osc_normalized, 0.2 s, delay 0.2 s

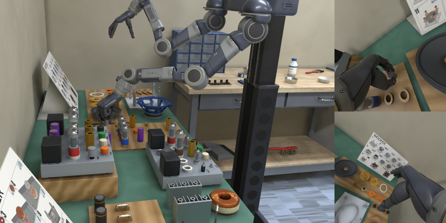R 541 -377 374, 0 0 -100, 100 0 0, 96, tips 15 -12 123, 21 106 124, 4 106 125, -13 107 122, -28 104 102. L 659 16 38, -1 0 -100, -98 -17 1, 17, tips 15 -30 124, 24 -61 125, 7 -62 125, -10 -40 65, -22 -39 58. Base. Camera 774 1481 595, -25 -91 -33, -97 25 6

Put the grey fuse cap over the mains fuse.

[0.000, 0.000, 0.000, 0.000, 0.000, 0.000, -1.00, 0.000, 0.000, 0.000, 0.000, 0.000, 0.000, 0.000, 0.000, 0.000, 0.000, 0.000, 0.000, 0.000, 0.000, 0.000, -0.086, 0.165, 0.213, -0.001, -0.006, 0.083, 0.99, 0.000, 0.000, 0.000, 0.000, 0.010, -0.004, 0.001, 0.006, 0.000, 0.000, 0.000, -0.007, -0.001, -0.001, -0.007, 0.000, 0.000, 0.000]
